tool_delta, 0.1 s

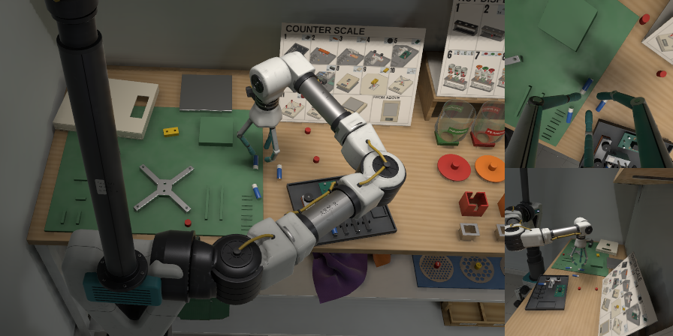R 87 1297 999, 0 100 -1, 100 0 2, 36, tips 0 -24 200, 21 12 200, -21 12 199. Base. Camera 2161, 4 81 59, 100 -5 0

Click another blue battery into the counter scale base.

R512489521500501502500t500500500i500500500m500500500 B500500500
